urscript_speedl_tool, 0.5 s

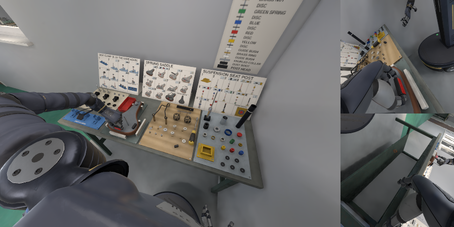R 233 745 -10, 52 30 80, -86 22 47, 96, tips 15 -12 123, 21 106 124, 4 106 125, -13 107 122, -28 104 102. L -331 595 408, 3 100 -1, -95 3 33, 28, tips 16 -17 124, 15 -75 125, 6 -45 63, -10 -43 56, -22 -42 51. Head 32 49. Camera 1447, 0 75 66, 100 0 0

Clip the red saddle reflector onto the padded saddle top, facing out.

speedl(in_tool([0.000, 0.000, 0.000, 0.00, 0.00, 0.00]), a=5) # right
rq_move(0) # right
set_thumb([0.000, 0.000, 0.000]) # right
set_index([0.000, 0.000, 0.000]) # right
set_middle([0.000, 0.000, 0.000]) # right
set_ring([0.000, 0.000, 0.000]) # right
set_little([0.000, 0.000, 0.000]) # right
speedl(in_tool([0.000, 0.000, -0.006, 0.00, 0.00, 0.00]), a=5) # left
rq_move(165) # left
set_thumb([-0.003, 0.061, 0.011]) # left
set_index([-0.006, -0.057, 0.011]) # left
set_middle([0.000, 0.000, 0.000]) # left
set_ring([0.000, 0.000, 0.000]) # left
set_little([0.000, 0.000, 0.000]) # left
set_head([0.00, 0.00])
